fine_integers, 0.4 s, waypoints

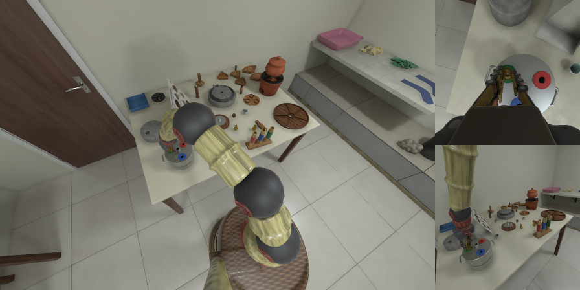R 608 448 948, 30 23 -92, 62 -79 1, 18. Camera 48 190 1825, 53 -6 -85, -11 -99 1
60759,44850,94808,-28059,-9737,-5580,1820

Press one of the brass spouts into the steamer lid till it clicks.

60739,44860,94898,-28067,-9746,-5561,3237
